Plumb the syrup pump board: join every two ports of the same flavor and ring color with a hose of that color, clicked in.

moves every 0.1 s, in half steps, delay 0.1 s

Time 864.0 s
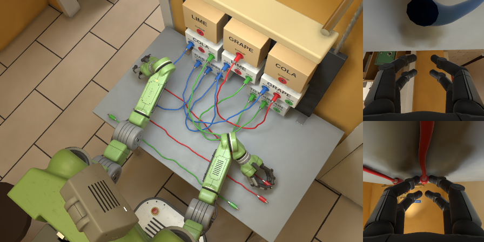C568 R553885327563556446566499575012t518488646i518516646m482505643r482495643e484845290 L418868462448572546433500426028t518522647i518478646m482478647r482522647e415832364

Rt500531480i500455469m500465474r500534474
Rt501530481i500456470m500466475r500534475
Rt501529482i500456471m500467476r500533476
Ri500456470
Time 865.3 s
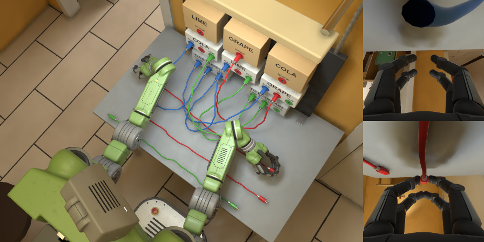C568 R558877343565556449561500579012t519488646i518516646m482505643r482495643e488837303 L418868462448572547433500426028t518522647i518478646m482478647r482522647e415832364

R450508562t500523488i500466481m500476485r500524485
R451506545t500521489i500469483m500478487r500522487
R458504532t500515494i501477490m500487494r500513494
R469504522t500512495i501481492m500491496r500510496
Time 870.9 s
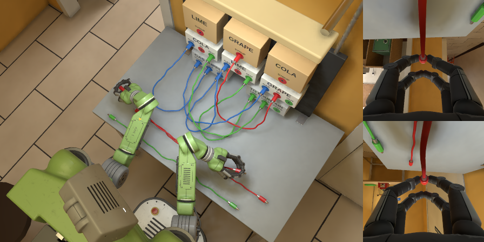C568 R521855334579557478527499596010t518489645i518515646m482504642r482495643e469842275 L397856428439556556433501426010t518511645i518485646m482496642r482504643e399848331

R486402529498458499500t500539471i501447453m500457460r500544459 L547392485499508502500
R504406543498458499500t501537474i501448457m500459464r500542463 L576410506499526502500i500555450m500544458r500456458
R517410553500458500500t501534477i501450461m500462468r500539467e503496529 L594430518500542500500t500460470i500555449r500456457e527472513
R529418560500458500500t501529483i501456470m500467476r500533476e508498538 L602456525500554500500m500544457e516480504
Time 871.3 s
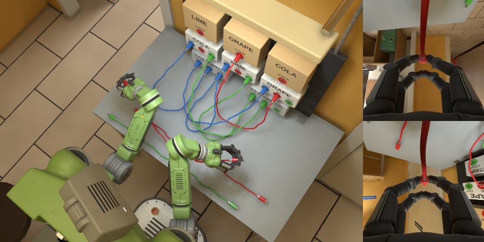C568 R521835344582557503497500600010t518489645i518515646m482504642r482495643e469839276 L412837428449556566421500439010t519511645i518485646m482496642r482504643e405842335

R540426566501456498500t500531481i501454467m500465473r500536473 L603474528500558500500
R545432569501456498500t500535477i501450461m500461467r500540467 L603484528500560500500
R549436570501456498500t500538472i501447454m500458461r500543460 L602486525500560500500
R550438573500456500500t500539470i501446451m500456458r500544457 L601490523501560498500
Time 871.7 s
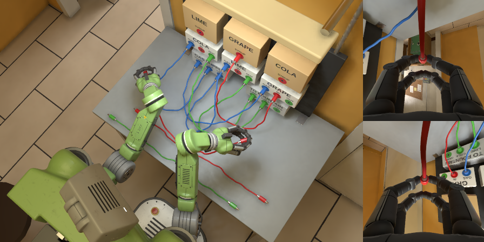C568 R530821360578557528466500594010t518489645i518515646m482504642r482495643e473836284 L434833435480556580403499476010t519511645i518485646m482496642r482504643e407841335

R552440574500456500500t500539471i501446452m500457459r500544458 L597492521501562498500
R554442572503456499500i501446452 L591494521501562498500
R554444572503456499500 L584496522501560498500
R550452568502458501500 L577500523501560498500
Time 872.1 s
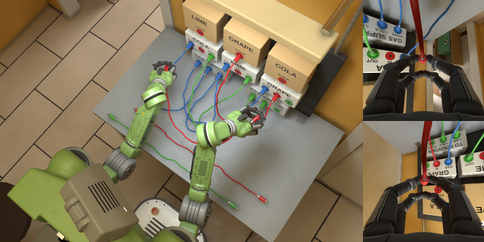C568 R541808376565557550439500579010t518489645i518516646m482504642r482495643e482828293 L455831440516556581402500520010t519511645i518485646m482496642r482504643e408840338

R547460565502462501500 L571502527501556498500
R543472559502470501500 L569504533501550498500
R539482551500478500500 L564506538501542498500
R532492544500484500500 L554506538501530498500
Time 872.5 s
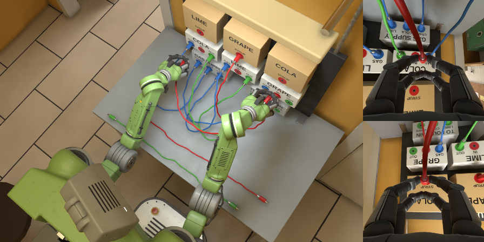C568 R550802390553557563423501564010t518489645i518516646m482504642r482495643e492819300 L471832447544556570415500553010t519511645i518485646m482496642r482504643e409838347

R527498535502490501500 L541506537500518500500
R518502525502494501500 L527506529500508500500
R513502516 L518504518
R506502507t500534477i501449460m500461467r500540466 L508502508t499462472i501554452m500543461r500457460
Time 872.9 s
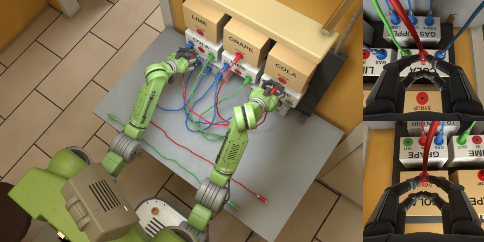C568 R555802396549557566420500560010t518489645i518516646m482504642r482495643e496817304 L478834453549556566420500560010t519511645i518485646m482496642r482504643e413835353

Rt500530482i501454468m500466475r500535474 L503498503t499466478i501550461m500538469r500461468
Rt500524487i501461476m500472482r500528481 Lt499471483i501545469m500532477r500467476
R499498497t501518491i501468483m500480488r500521488 Lt500477488i501538477m500526484r500474483
Ri501468483 L499500497t500480491i501533482m500521488r500479488
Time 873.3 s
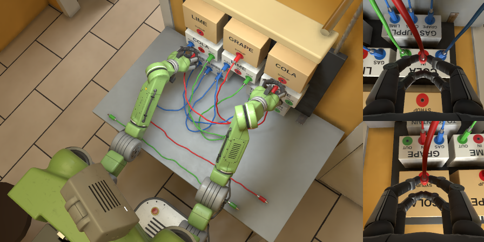C568 R555802397549556566420500560011t518488646i518515646m482505643r482495643e496817304 L479834454549556566420500560011t518512646i518485646m482495643r482505643e413835353

Rt500519491i501469483 Li501533482
Ri501469484m500479488 Li501532483
Ri501469484 Li501531483m500520488r500479488
Ri501469484 Lt500480490i501530484m500519489r500480488
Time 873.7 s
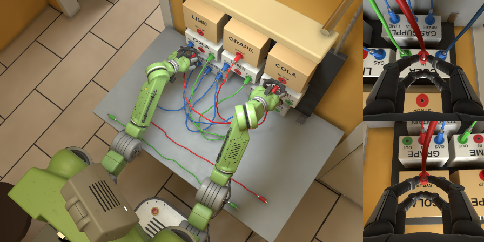C568 R555802397549556566420500560011t518488646i518515646m482505643r482495643e496817304 L479834454549556566420500560012t518513647i518486646m482495643r482505643e413835353

R499500497i501470484m500480488r500521488 Li501529485r500481489
R503506503497500501500 L501506503t500481491i501528486m500518490r500482490
R508514508497500503500i501470485m500480489r500520489 L506514507i501528486
R511518511497500503500i501470485 L510520513499502502500i501528486
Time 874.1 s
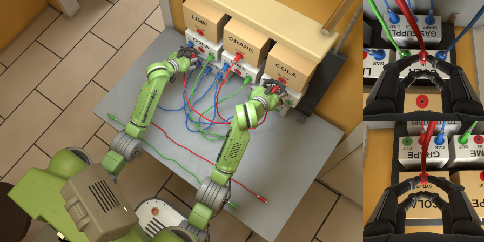C568 R556803398549558565420500560011t518488646i518515646m482505643r482495643e496816304 L479836455549556566420500560012t518513647i518486646m482495643r482505643e413835354

R510518513494500504500i501471485 L512516514
R510510513494500504500 L508514512497500501500
R509506510497500503500 L509508510
R508502508499500502500t501519491i501471485m500481489 L507504509
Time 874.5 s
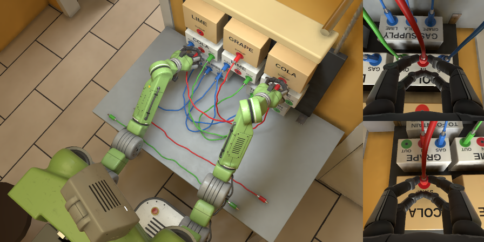C568 R558807401547561563420500560011t518488646i518515646m482505643r482495644e498814307 L482839458549558565420500560012t518513647i518486646m482495643r482505643e415835356

R506500507 L506498507
R505498509 L506498507
R507500509 L508498508
R509500510 L509496510
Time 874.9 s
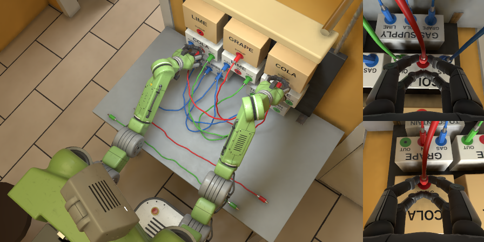C568 R560807403547562563420500560011t519488646i518515646m482505643r482495644e499813308 L483840460549558565420500560012t518513647i518486646m482495643r482505643e416834358

R509498510 L511498511t500480490i501530484m500519489r500480488
R508498508t499520490i501469483m500478487r500522487 Lt500476487i501535480m500524485r500475484
R506500507500500500500t499524487i501464478m500473483r500527483 L508500508t500472484i501539475m500529480r500471480
R506502507t500528484i501459473m500469478r500531478 Lt500469481i501544470m500534475r500466475
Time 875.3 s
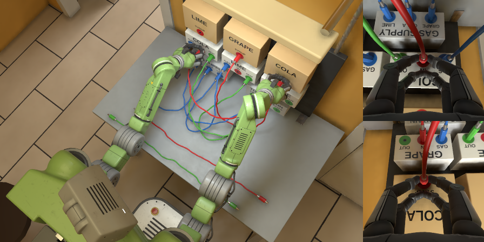C568 R560807403547562563420500560011t518488646i518515646m482505643r482495643e500812309 L484839461549558565420500560011t518512646i518486646m482495643r482505643e417832359

Rt500532481i501455468m500465473r500536473 Lt500465477i500548463m500538469r500462469
Rt500537474i501450458m500459464r500541464 Lt500462473i500552456m500541463r500459463
R506502507506500496500t500538472i501448455m500458461r500543461 L507500505506500496500r500458463
R506502507513500490500t500538473i501448456m500458462r500542462 L507500505513500490500m500541463
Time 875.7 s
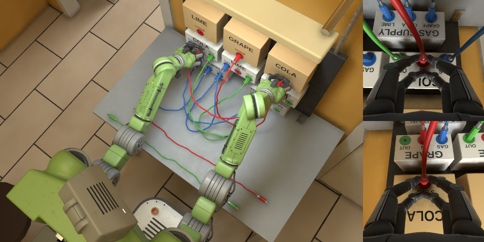C568 R560807404548561564420500560010t518489645i518515645m482504642r482495643e499813309 L484839461549556566420500560010t519512646i518485646m482496642r482505643e416833359

R506500507519500486500t500538472i501447453m500457460r500543460 L507498505520500484500t500462472i500553453m500542461r500457461
R504498506522500483500t500539471i501446451m500456458r500544458 L505496504523500481500t499461471i500554452m500543460r500457459
R501496503525500482500i501446451 L504496502523500481500i500555450m500544458r500456458
R500496500525500482500i501446450r500544457 L502496501522500483500t499460470i501556448m500544456r500455456
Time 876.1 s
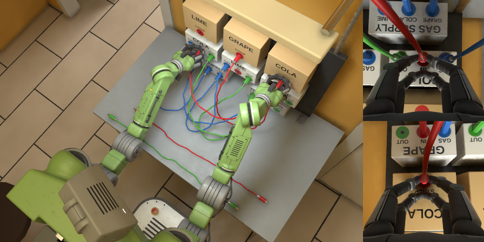C568 R561807404554546571420500560010t519489645i518515645m482504642r482495642e496823305 L484839461555542573420500560010t519511645i518485646m482496642r482505643e413841354

R499496497525500482500i501445450m500456457 L502494501524500484500i501556447r500455455
R499494497522500483500 L502494501522500483500t499460469
R502494501516500487500 L503492503516500487500
R503496503t499539470i501445449r500545456 L506492507
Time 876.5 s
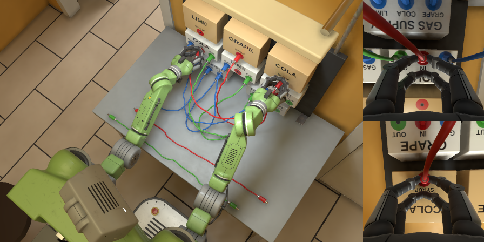C568 R560807403557531576420500560010t519489645i518515645m482504642r482495642e494831300 L483840460558528577420500560010t519511645i518485646m482496642r482504642e410846349

R505496504 L508492508
L508492508504500495500
Rt499540470i501445448m500455455r500545455
hold
